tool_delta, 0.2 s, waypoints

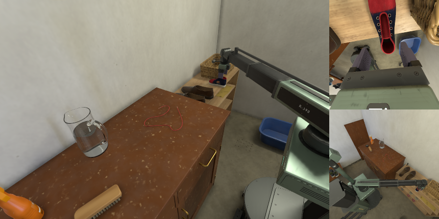R 428 612 1208, 0 100 0, 63 0 78, 74. Camera 724, -6 61 79, 99 10 0

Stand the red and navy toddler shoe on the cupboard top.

R501506501
